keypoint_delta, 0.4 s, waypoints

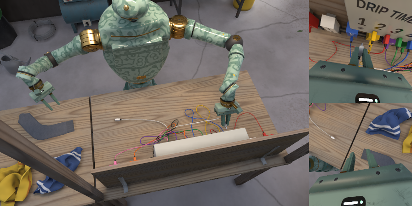R -544 1056 585, 38 86 -35, -69 1 -73, 34. L 356 1092 494, 8 88 -46, -98 -1 -18, 13. Base. Camera 1320, -1 87 49, 100 1 0

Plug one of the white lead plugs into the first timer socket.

R500500500 L502511488514500500489500496 B500500500
